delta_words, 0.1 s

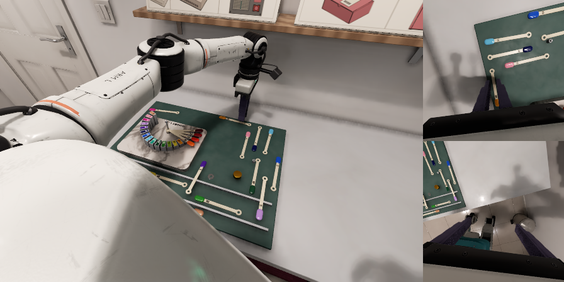R 286 201 1, 0 100 0, 73 0 -69, 128. L 121 456 573, 0 100 1, -40 1 -92, 18. Base. Camera 502, 0 72 69, 100 0 0

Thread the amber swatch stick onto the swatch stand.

L left 1 down 6 away 1 tipaway 0 B500500500
